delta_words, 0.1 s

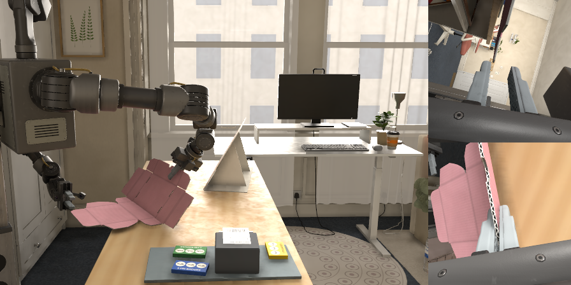R -159 475 1639, -61 76 21, 75 46 48, 3. L -549 581 1639, 55 1 -84, 8 -100 4, 24. Base. Camera 603, 0 20 98, 100 0 0

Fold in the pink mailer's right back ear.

R right 18 down 24 away 11 tipaway 4 tipright 6 close 1 L right 2 up 8 away 33 tipnear 2 ccw 3 tipleft 10 close 24
